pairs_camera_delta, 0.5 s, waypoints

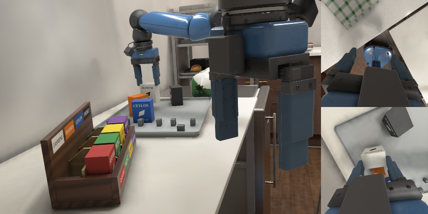R -45 -94 1197, 12 94 32, 92 2 -38, 61. L 104 36 350, 8 97 23, -42 -17 89, 94. Base. Camera 287, -8 -97 -23

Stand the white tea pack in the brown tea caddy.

R: position x=-14 y=-51 z=-71 rotation rx=-1.0 ry=-10.0 rz=-1.7 grip=-2 | L: position x=+0 y=+1 z=+0 | base forward=+0 left=+0 turn_left=+0.0
